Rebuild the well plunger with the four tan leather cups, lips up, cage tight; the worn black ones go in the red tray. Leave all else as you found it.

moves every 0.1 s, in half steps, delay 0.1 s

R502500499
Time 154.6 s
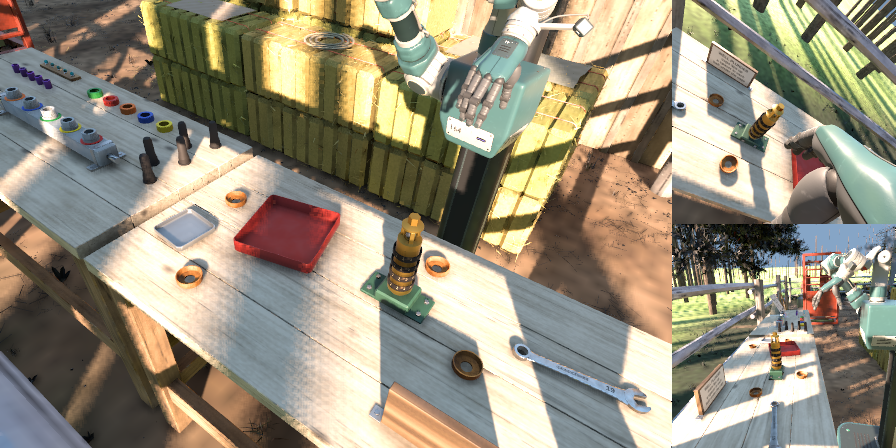C541 R584597453500600501430500428096t515488623i521606624m504606625r487607622l472604602e529545512

B503498506
B510492521
B518485540
B524481552
B524481551
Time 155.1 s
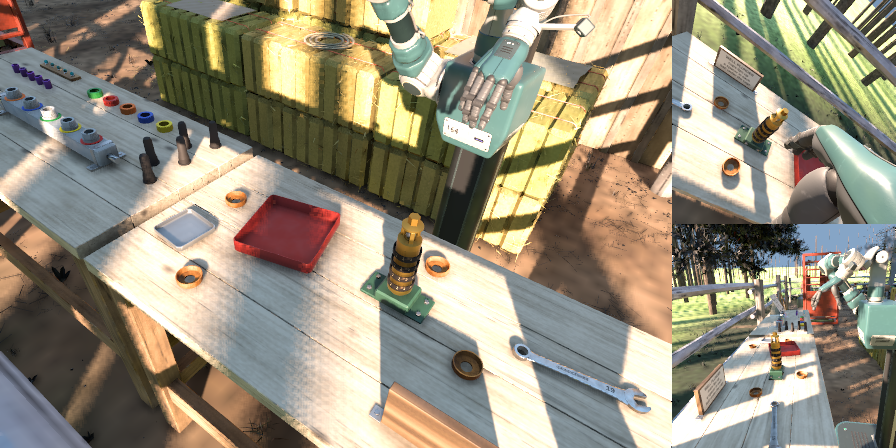C541 R584597451500600501435500424096t515488623i521606624m504606625r487607622l472604602e525545508

B519485539
R507500502 B509493519
hold
hold
hold
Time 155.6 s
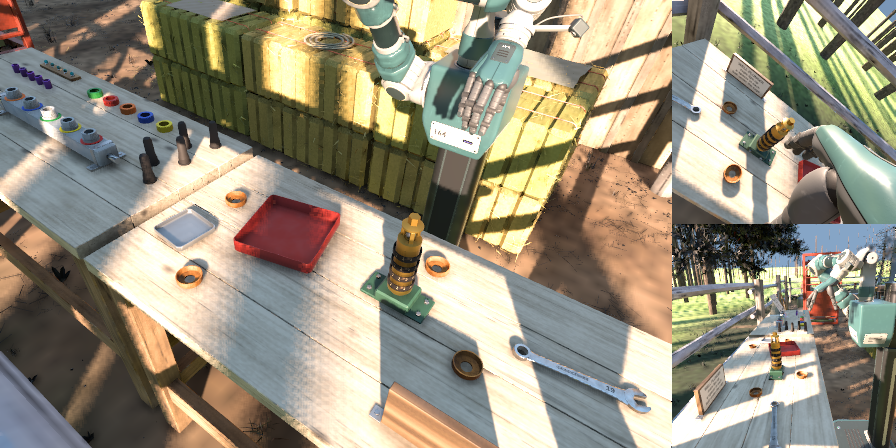C541 R583597447500600501442501418096t515488623i521606624m504606625r487607622l472604602e519545497

hold
hold
hold
hold
hold
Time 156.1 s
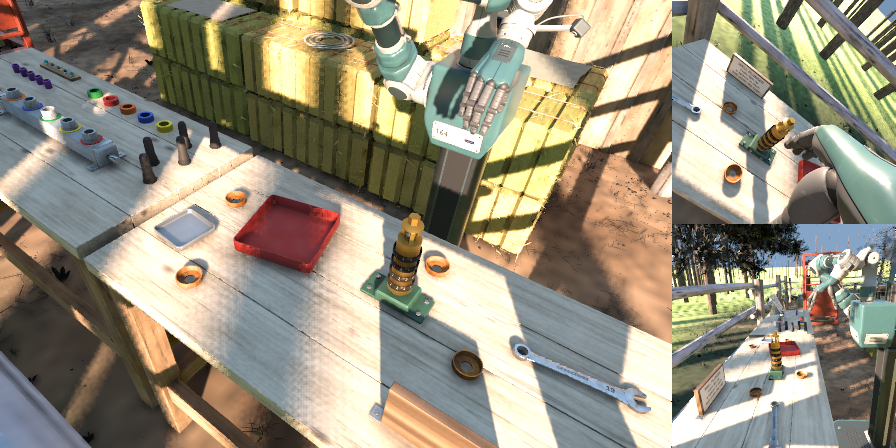C541 R583597447500600501442501418096t515488623i521606624m504606625r487607622l472604602e519545497

R487500483500512500500t500505501i500495501m500494500r500495500l500496502e507488517
R467500461500526500500t500511501i500489501m500489500r500489500l500492504e513484517
R441506437500550500500t500511501i500487501m500488500r500488500l500493504e518490499
R428516424500570500500t500512500i500488500m500488500r500488500l500495502e526502472
R424524417500586500500t500507501i500497500m500498500r500494500l501494502e535508455
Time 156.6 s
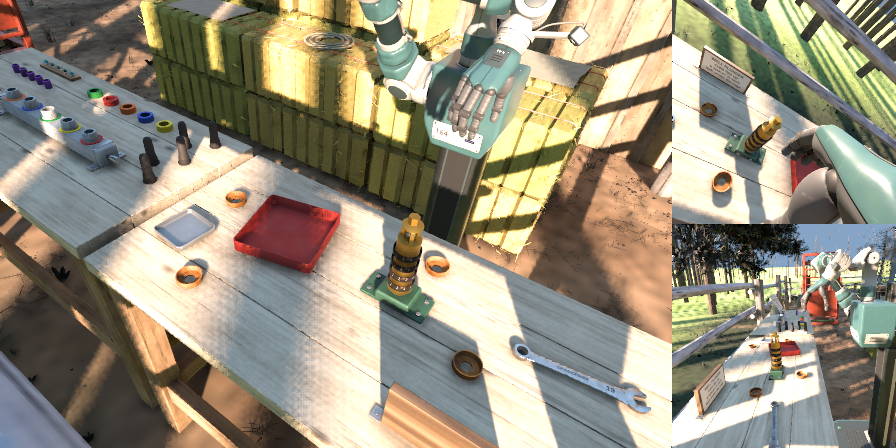C541 R575598439500600501425501434079t515499624i521593626m504594625r488595622l472597606e521543499

R428526420500592500500t501529498i500487500m500492499r500495500l501494503e541518443
R432530425501594502500t500502500i500498500m500496500e532536427
R433534429501592502500t501521497i500487499m500491499e516562413
R431542430501592502500t500488500i500504500m500500501
R431552430501592502500i500505500e536558426
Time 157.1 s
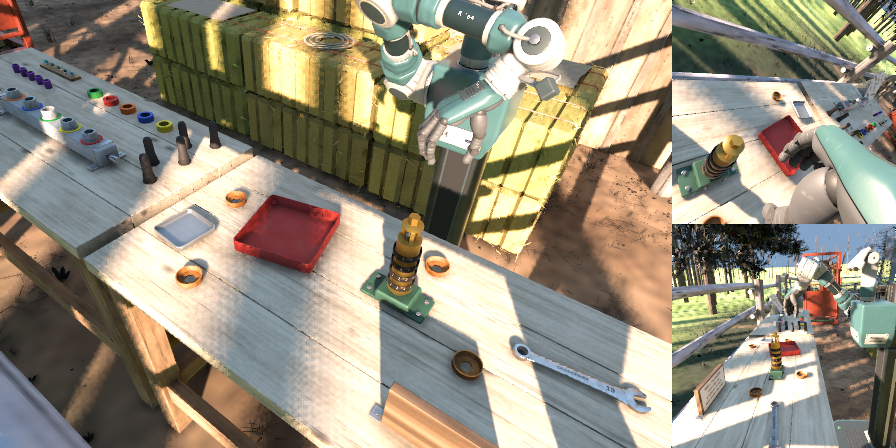C541 R557605419501600500400501507046t516521624i521580625m504584625r488588622l473590609e528550483

R436566432501586502500t499486500e548552433
R444576441500574500500m500501500e545558438
R465574462498550501500e520556451
R483560484498526501500e496544470
R498532501e488524487
